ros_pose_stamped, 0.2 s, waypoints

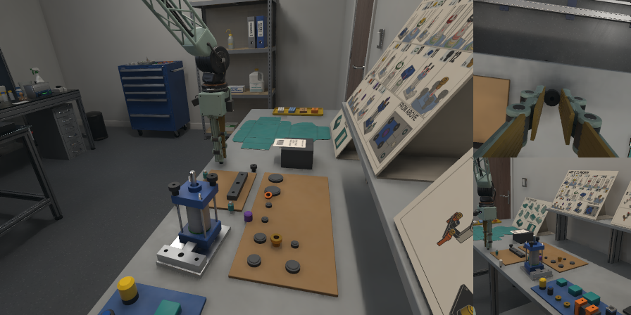R 707 566 840, 0 0 -100, 35 94 0, 24. Camera 707 -368 1248, 6 91 -42, 99 -9 -5
pose: {position: {x: 0.7069, y: 0.5660, z: 0.8397}, orientation: {x: -0.178, y: -0.984, z: -0.001, w: 0.002}}
gripper: {position: 0.0239}

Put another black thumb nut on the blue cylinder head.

pose: {position: {x: 0.7073, y: 0.5660, z: 0.8643}, orientation: {x: -0.178, y: -0.984, z: -0.001, w: 0.002}}
gripper: {position: 0.0142}
